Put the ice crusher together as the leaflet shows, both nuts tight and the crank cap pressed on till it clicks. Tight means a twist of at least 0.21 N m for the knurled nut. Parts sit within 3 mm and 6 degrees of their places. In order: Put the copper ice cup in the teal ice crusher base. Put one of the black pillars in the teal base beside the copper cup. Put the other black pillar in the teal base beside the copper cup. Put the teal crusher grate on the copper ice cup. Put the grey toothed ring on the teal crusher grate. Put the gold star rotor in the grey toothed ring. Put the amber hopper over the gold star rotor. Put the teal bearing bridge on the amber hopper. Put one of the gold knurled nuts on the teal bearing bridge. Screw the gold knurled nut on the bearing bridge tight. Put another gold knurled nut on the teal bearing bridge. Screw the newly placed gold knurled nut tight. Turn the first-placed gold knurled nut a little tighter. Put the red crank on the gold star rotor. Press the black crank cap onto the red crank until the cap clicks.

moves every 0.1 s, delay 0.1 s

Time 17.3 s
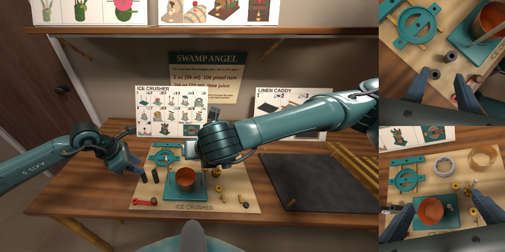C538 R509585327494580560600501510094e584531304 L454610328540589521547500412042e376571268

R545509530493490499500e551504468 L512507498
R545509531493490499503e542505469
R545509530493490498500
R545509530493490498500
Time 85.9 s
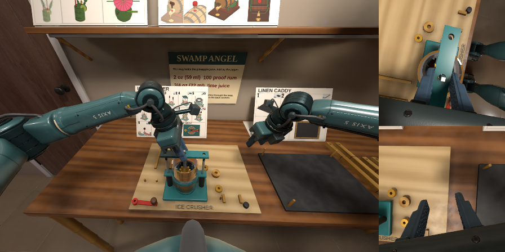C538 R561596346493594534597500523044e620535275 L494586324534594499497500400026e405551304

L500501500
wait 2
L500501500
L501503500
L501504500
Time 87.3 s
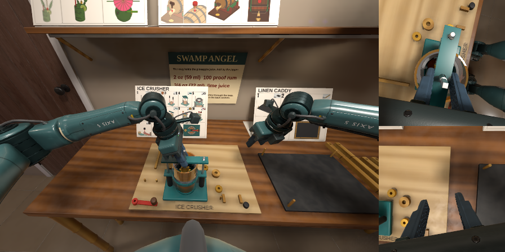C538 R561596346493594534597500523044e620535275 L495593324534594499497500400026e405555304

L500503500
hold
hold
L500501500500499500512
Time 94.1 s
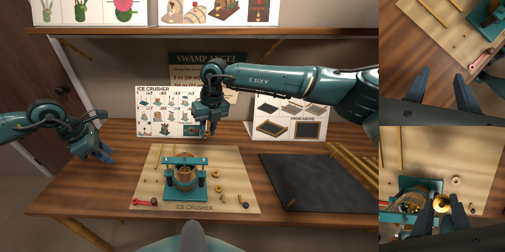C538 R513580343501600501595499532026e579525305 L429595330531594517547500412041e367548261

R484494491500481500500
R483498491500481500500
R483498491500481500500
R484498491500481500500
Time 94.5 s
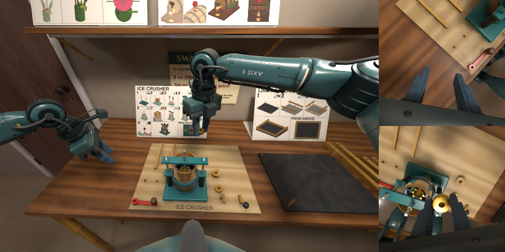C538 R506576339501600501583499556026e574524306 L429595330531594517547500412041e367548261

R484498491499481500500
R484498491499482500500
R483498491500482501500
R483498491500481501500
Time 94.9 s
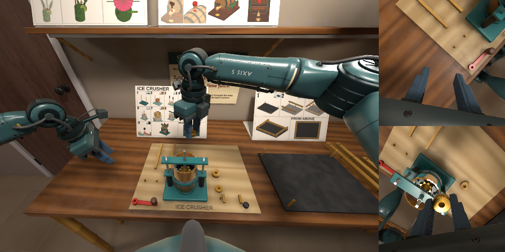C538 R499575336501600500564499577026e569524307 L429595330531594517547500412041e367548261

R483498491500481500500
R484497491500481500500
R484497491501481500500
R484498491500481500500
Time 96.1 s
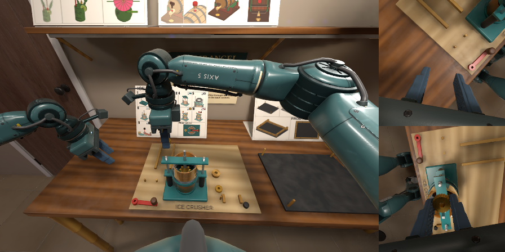C538 R480576325501600501492499600026e554526309 L429595330531594517547500412041e367548261

R498523499
R500514500
hold
hold
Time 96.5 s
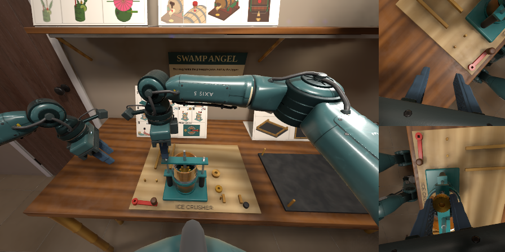C538 R478585324501600501486499599026e553531310 L429595330531594517547500412041e367548261

hold
R500503500
R500506500
R500507500
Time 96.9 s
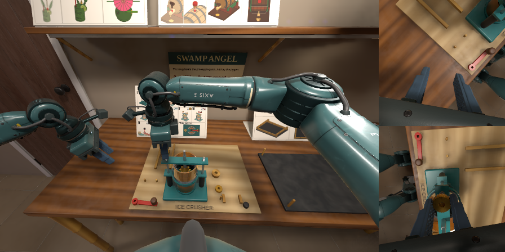C538 R478586324501600501487499599026e553531310 L429595330531594517547500412041e367548261

R500505500
R500505500
R500505500
R500504500
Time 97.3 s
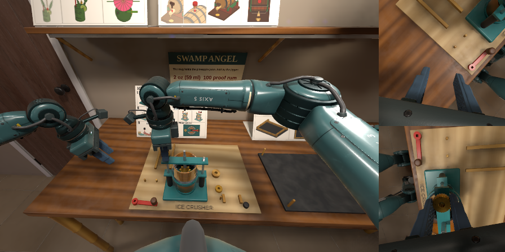C538 R478589324501600501487499599026e553532310 L429595330531594517547500412041e367548261

hold
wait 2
R500501500
R500503500
R500505500
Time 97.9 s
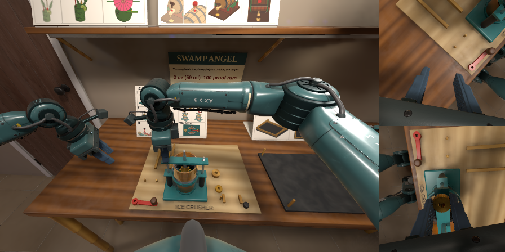C538 R478589324500600501487499599026e553533310 L429595330531594517547500412041e367548261

R500505499500504499500
R500503499500523499500
R500501500500543500500
R500501500500553500500
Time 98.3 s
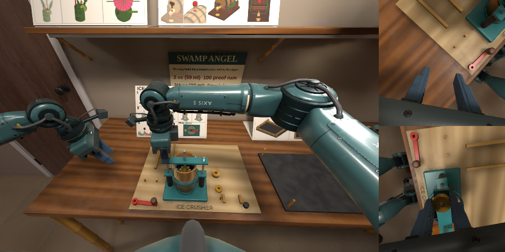C538 R478591324501600501500499600026e553533310 L429595330531594517547500412041e367548261

R500501500500555499500
R500501500500556499500e498493499
R500501500500556499500
R500501500500556499500
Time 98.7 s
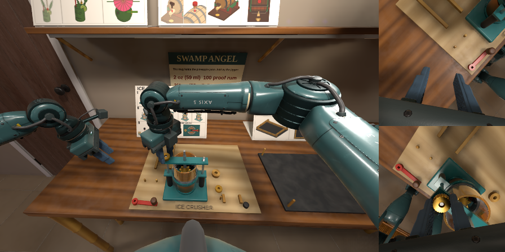C538 R478591324501600501571499571026e553531310 L429595330531594517547500412041e367548261

R501501500500556499500
R501500501500556499500
R501500500500556499500
R501500500500556499500
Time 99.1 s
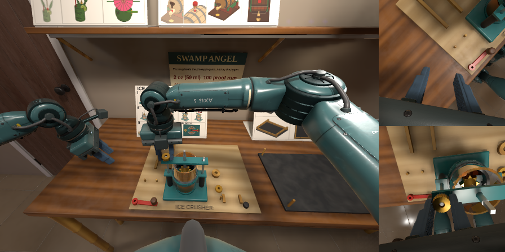C538 R478591324500600501600500497026e553529309 L429595330531594517547500412041e367548261

R501500500500556499500
R501500500499556499500
R501500500499552499500
R501500500500533499500
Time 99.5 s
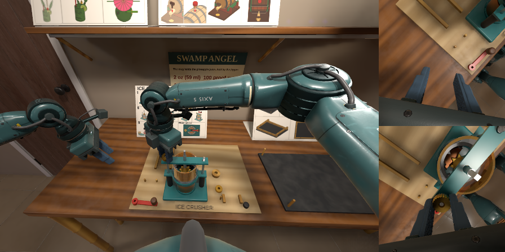C538 R478591324500600501567501426026e552526309 L429595330531594517547500412041e367548261

R501500500500513499500
hold
hold
R501500500499500499510
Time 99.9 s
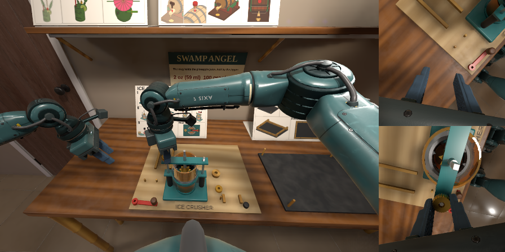C538 R478591324500600501542501409026e552525308 L429595330531594517547500412041e367548261

R501500500499500499508
hold
R500500500500499500500
R500500500500496500500
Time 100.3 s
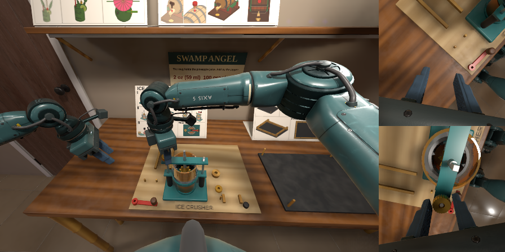C538 R479591324501600501542500409034e552525308 L429595330531594517547500412041e367548261

R500499500500478500500
R500499500500458500500
R500500500500447501500
R500500500500445501500
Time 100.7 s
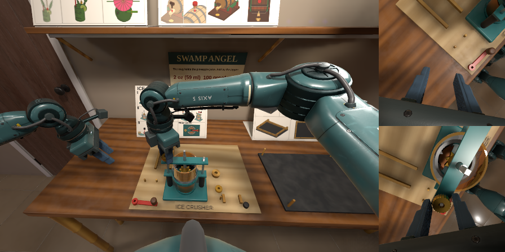C538 R478591324501600501567500426034e552526309 L429595330531594517547500412041e367548261

R500500500501446501500
R500500500501445500500
R500500500500446500500
R500500500500446500500
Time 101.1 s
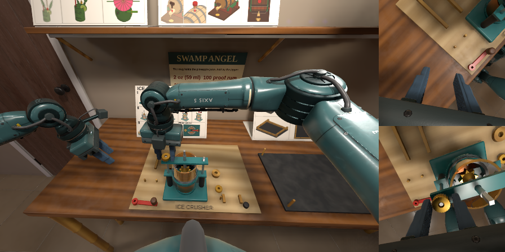C538 R479591324501600501600499497034e553529309 L429595330531594517547500412041e367548261

R500500500500446501500
R500500500500445501500e501501500
R500500500500445500500
R500500500500446500500
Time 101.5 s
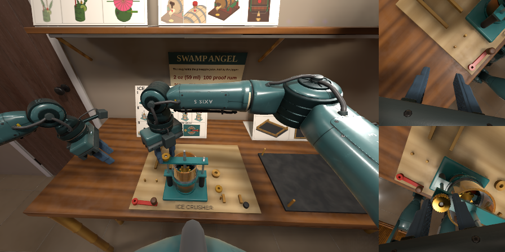C538 R478591324501600501572499569034e553531310 L429595330531594517547500412041e367548261

R500500500500446500500
R500500501500446501500
R500500500500445501500
R500501500500445500500
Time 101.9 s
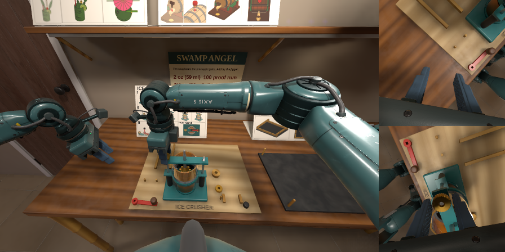C538 R478591324501600501502499600034e553532310 L429594330531594517547500412041e367548261

R500500500500445500500
R500500500500445500500
R500500500500446501500
R500500499500445501500
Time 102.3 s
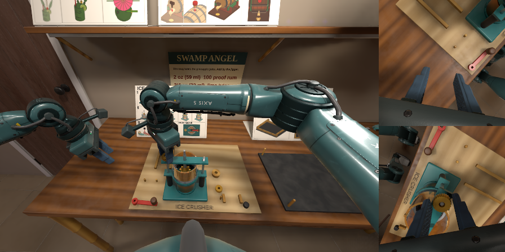C538 R478591324501600501430500571034e553534310 L429594330531594517547500412041e367548261

R500500500500446500500
R500500500500446500500
R500500500500445500500e500499500
R501500500500445500500
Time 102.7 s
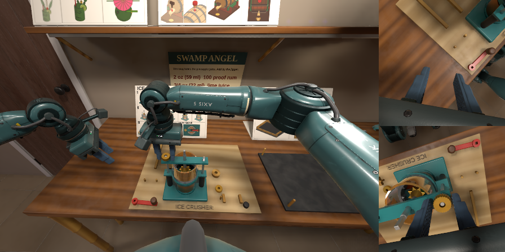C538 R478591324501600501400501500034e553536310 L429594330531594517547500412041e367548261

R501500500500445500500
R500501500500449500500
R500500500500468501500
hold
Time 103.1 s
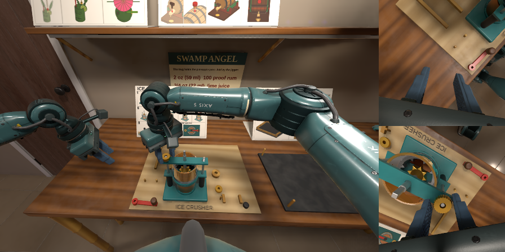C538 R479591324501600501429502430034e553537310 L429595330531594517547500412041e367548261

R500500500500498500500
R500500500500500500466
hold
R500500500
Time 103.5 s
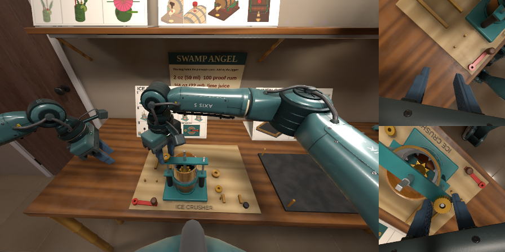C538 R479591324501600501437501422029e553537310 L429595330531594517547500412041e367548261

hold
R500500501500504499500
R500500501500522499500
R500500501500542500500
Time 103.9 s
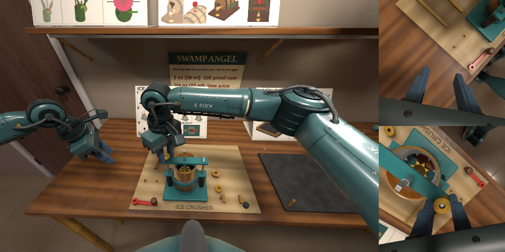C538 R478591324501600501436501423027e553537310 L429595330531594517547500412041e367548261

R500500501500553500500
R500500501500555499500
R500500501500555499500
R501500501500556499500
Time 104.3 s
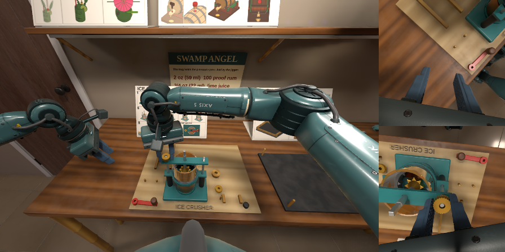C538 R478591324501600500402501480026e553536310 L429595330531594517547500412041e367548261

R501500501501556499500
R501500501500555499500
R501500501500555499500
R502500501500555499500
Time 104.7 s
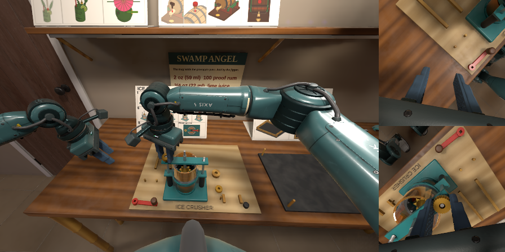C538 R478591324500600501417500556026e553535310 L429595330531594517547500412041e367548261

R502500501500556499500
R502500501500555499500
R502500501499555499500
R502500500499556499500
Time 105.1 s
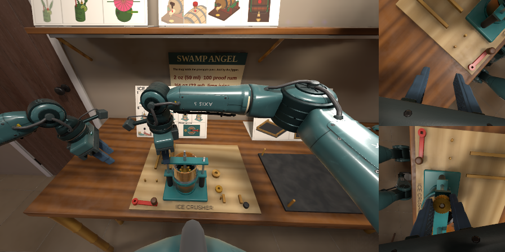C538 R478591324500600501482499598026e553534310 L429595330531594517547500412041e368548261

R502500500499555499500
R502500500499555499500
R502500499499555499500
R502500499499555499500
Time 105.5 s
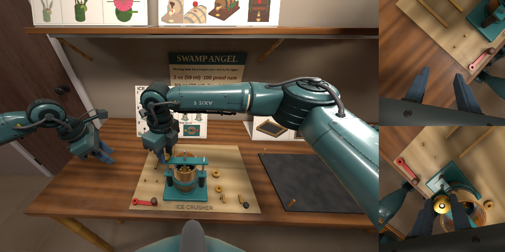C538 R478591324500600502558499581026e553532310 L429595330531594517547500412041e367548261

R502500499499555499500
R502500499499555499500
R501500498499555499500
R501500498499555499500e499491498
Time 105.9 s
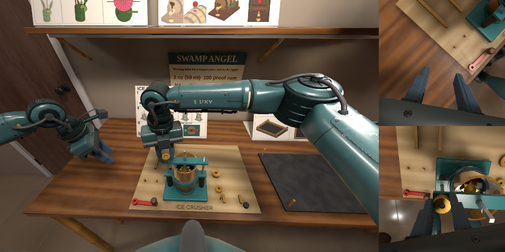C538 R478592325500600502599499515026e553531309 L429595330531594517547500412041e367548261

R501500498499555499500
R501500498499554499500
R500500498499554499500
R500500498499551499500
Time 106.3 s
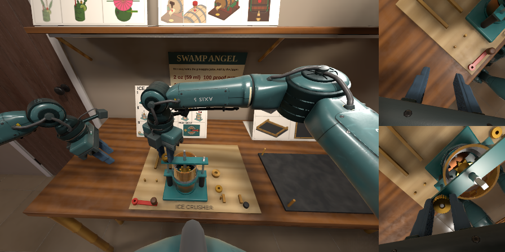C538 R479591325500600502580501440026e552527309 L429595330531594517547500412041e367548261

R500500498499532500500
R499500499499512500500
hold
hold
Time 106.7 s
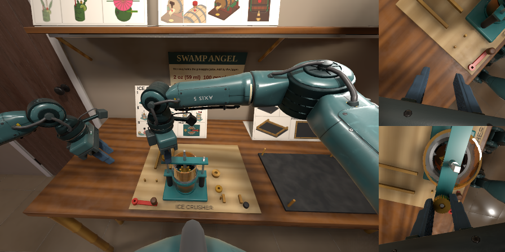C538 R479591324501600501542501409026e552525308 L429595330531594517547500412041e367548261

R499500499499500500510
R499500499499500500508
hold
hold
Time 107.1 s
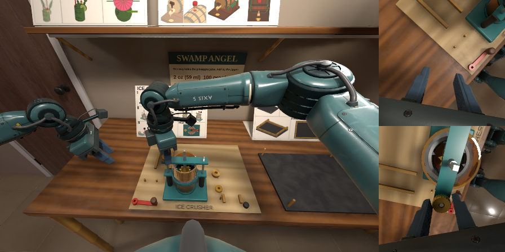C538 R478591324501600501542500409034e552525308 L429595330531594517547500412041e367548261

R501499500500496500500
R501499500500478500500
R500500500500458500500
R500501501500447500500
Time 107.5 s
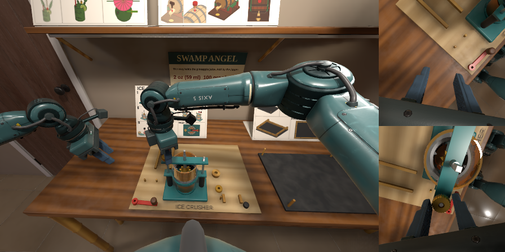C538 R479591324501600501553500415034e552526309 L429595330531594517547500412041e367548261

R500501500500446501500
R500500500500446501500
R500500500501445501500
R500500500501445500500
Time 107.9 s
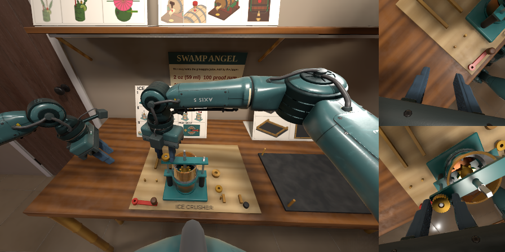C538 R479591324501600500597499477034e552529309 L429595330531594517547500412041e367548261

R500500500500446500500
R500500500500445500500
R500500500500446501500
R500500500500446501500
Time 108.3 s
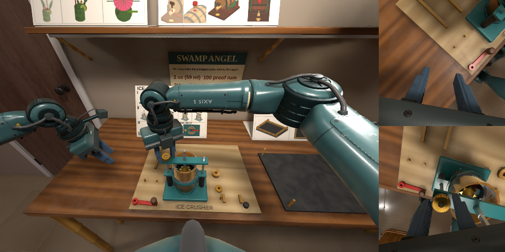C538 R478591324501600501585499553034e553531310 L429595330531594517547500412041e367548261

R500500500500446500500
R500500500500445500500e499500500
R499500500500445500500
R500500500500446501500
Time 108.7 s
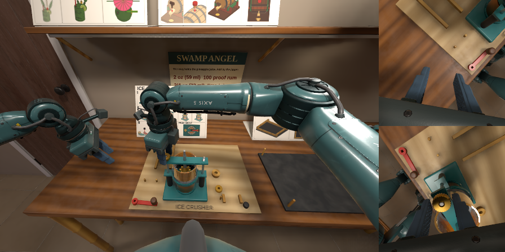C538 R478591324501600501521499598034e553533310 L429595330531594517547500412041e367548261

R500501500500445501500
R500500500500445500500
R500500500500446500500
R500500500500446500500
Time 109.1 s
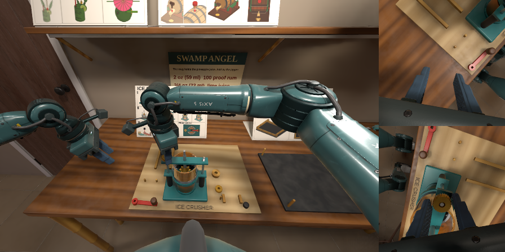C538 R478591324501600501445500583034e553534310 L429595330531594517547500412041e367548261

R501500500500446501500
R500500500500446501500
R500500500500446500500
R500500500500445500500
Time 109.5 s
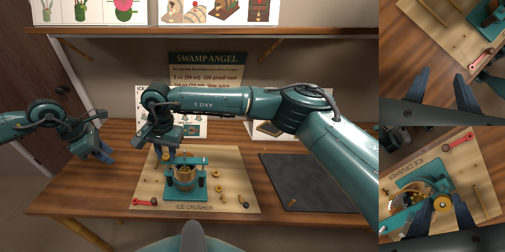C538 R478591324500600501402500520034e553536310 L429595330531594517547500412041e367548261

R500500500500445500500
R501500500500445500500
R500500500500449500500
R500500500500468500500
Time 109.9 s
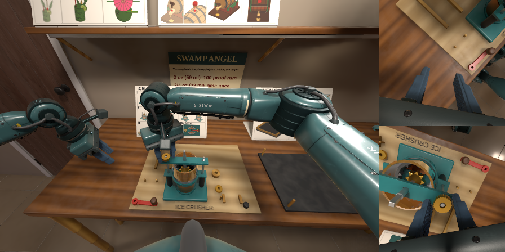C538 R478591324501600501418501443034e553537310 L429595330531594517547500412041e367548261

R500500500500488500500
hold
R500500500500500500466
hold
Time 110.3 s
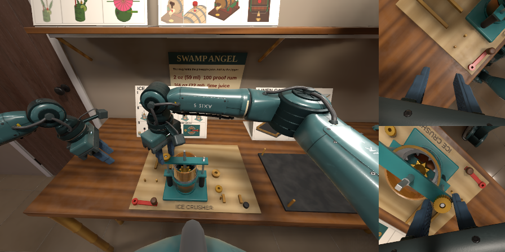C538 R478591324501600501437502422034e553538310 L429595330531594517547500412041e367548261

hold
hold
R500500500500504500500
R500500500500523500500
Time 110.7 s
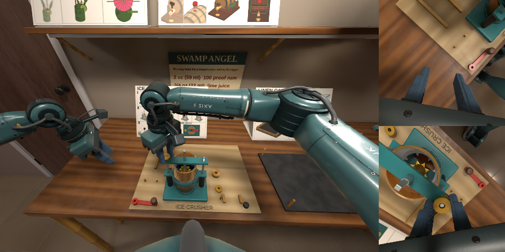C538 R478591324501600501437501422027e553538310 L429595330531594517547500412041e367548261

R500500500500542500500
R500500500500552500500
R500500501500554500500e499495500
R500500501500555499500
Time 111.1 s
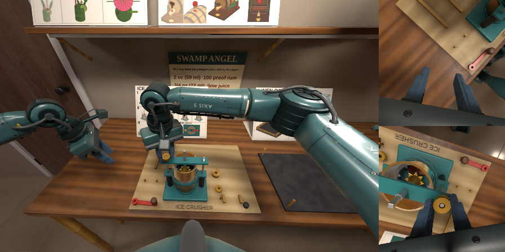C538 R478591324501600501407501462027e553537310 L429595330531594517547500412041e367548261

R501500501500554499500
R501500501500554499500
R501500501500554499500
R501500501500555499500
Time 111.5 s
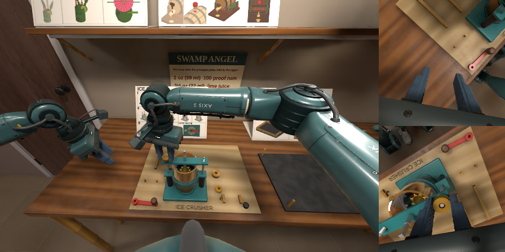C538 R478592324501600501408500540027e553536310 L429595330531594517547500412041e367548261

R501500501500555499500
R501500501500555499500
R502500501500555499500
R502500500500555499500
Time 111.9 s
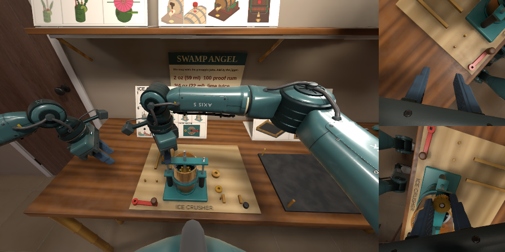C538 R478592324500600501464499593027e553535310 L429595330531594517547500412041e367548261

R502500500500555499500
R502500500500554499500
R502500500499555499500
R502500500499555499500
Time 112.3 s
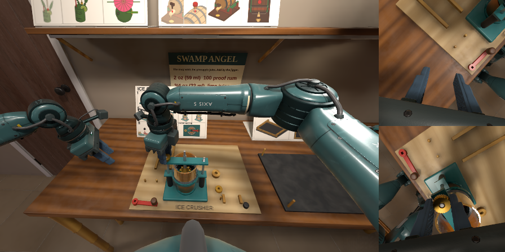C538 R478592324500600501541499591027e553533310 L429595330531594517547500412041e367548261

R502500500499554499500
R502500499500554499500
R501500499500555499500
R501500499499555499500
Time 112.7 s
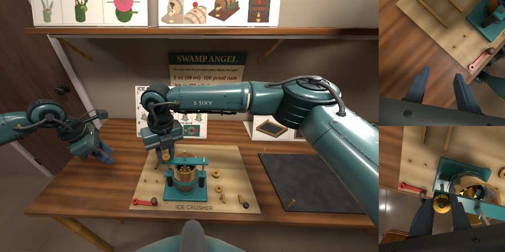C538 R478592324500600501594499534027e553532310 L429595330531594517547500412041e367548261

R501500499499555499500
R501500499500555499500e498491498
R501500499500555499500
R500500499499554499500
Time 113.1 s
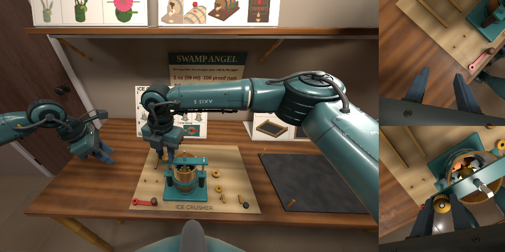C538 R478592324500600501590500456027e553529309 L429595330531594517547500412041e367548261

R500500499499551499500
R500500499499532499500
R500500499500512500500
hold
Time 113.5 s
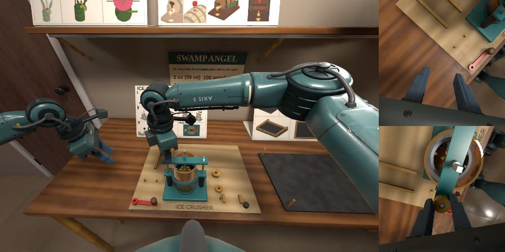C538 R479592324501600501544501410027e552526309 L429595330531594517547500412041e367548261

hold
R500500499500500500510
R500500499500500500508
hold
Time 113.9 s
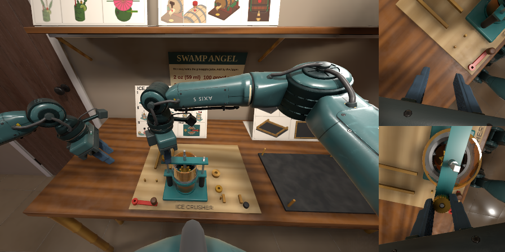C538 R479592324501600501542501409028e552526309 L429595330531594517547500412041e367548261

hold
R500500501500496500500
R500500501500478500500
R500500500500458500500
